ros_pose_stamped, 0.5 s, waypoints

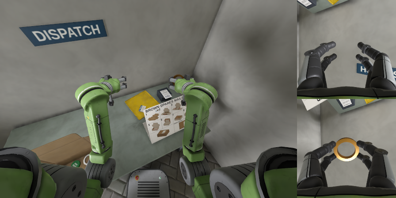R 541 -168 451, 88 0 -47, 0 100 0, 51, tips 19 -34 146, 18 33 146, -18 35 146, -18 -36 146. L 536 176 457, 88 0 -47, 0 100 0, 54, tips 18 35 147, 18 -35 147, -18 -35 147, -18 35 147. Base. Head 0 50. Camera 109 1 813, 64 0 -77, 0 -100 0
right_pose: {position: {x: 0.5413, y: -0.1675, z: 0.4512}, orientation: {x: -0.002, y: 0.858, z: -0.001, w: 0.513}}
right_gripper: {position: 0.0507}
right_thumb: {thumb_x: 0.0186, thumb_y: -0.0337, thumb_z: 0.1464}
right_index: {index_x: 0.0184, index_y: 0.0331, index_z: 0.1464}
right_middle: {middle_x: -0.0184, middle_y: 0.0352, middle_z: 0.1460}
right_ring: {ring_x: -0.0184, ring_y: -0.0359, ring_z: 0.1463}
left_pose: {position: {x: 0.5364, y: 0.1757, z: 0.4570}, orientation: {x: 0.001, y: 0.858, z: 0.001, w: 0.514}}
left_gripper: {position: 0.0539}
left_thumb: {thumb_x: 0.0185, thumb_y: 0.0351, thumb_z: 0.1465}
left_index: {index_x: 0.0184, index_y: -0.0349, index_z: 0.1466}
left_middle: {middle_x: -0.0184, middle_y: -0.0350, middle_z: 0.1467}
left_ring: {ring_x: -0.0184, ring_y: 0.0350, ring_z: 0.1467}
base: {forward: 0.0000, left: 0.0000, turn_left: 0.000}
head: {pan: 0.000, tilt: 0.872}

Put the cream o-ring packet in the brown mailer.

right_pose: {position: {x: 0.5410, y: -0.1673, z: 0.4517}, orientation: {x: -0.001, y: 0.858, z: -0.001, w: 0.514}}
right_gripper: {position: 0.0357}
right_thumb: {thumb_x: 0.0189, thumb_y: -0.0213, thumb_z: 0.1436}
right_index: {index_x: 0.0184, index_y: 0.0170, index_z: 0.1432}
right_middle: {middle_x: -0.0184, middle_y: 0.0178, middle_z: 0.1425}
right_ring: {ring_x: -0.0184, ring_y: -0.0199, ring_z: 0.1430}
left_pose: {position: {x: 0.5360, y: 0.1759, z: 0.4571}, orientation: {x: 0.001, y: 0.857, z: 0.001, w: 0.514}}
left_gripper: {position: 0.0543}
left_thumb: {thumb_x: 0.0185, thumb_y: 0.0353, thumb_z: 0.1466}
left_index: {index_x: 0.0184, index_y: -0.0348, index_z: 0.1468}
left_middle: {middle_x: -0.0184, middle_y: -0.0353, middle_z: 0.1467}
left_ring: {ring_x: -0.0184, ring_y: 0.0357, ring_z: 0.1467}
base: {forward: -0.0005, left: 0.0211, turn_left: -0.158}
